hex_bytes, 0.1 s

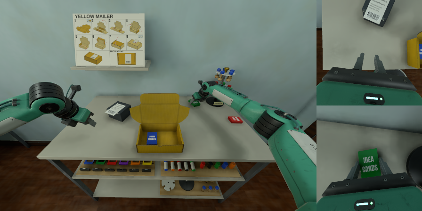R 301 478 733, -17 87 46, 94 0 33, 58. L -320 348 354, 1 90 43, 98 8 -19, 32. Base. Head 0 35. Camera 1299, 0 58 82, 100 0 0

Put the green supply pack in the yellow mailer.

87C7F46EE800800800817800800800800800800B58800800800800800
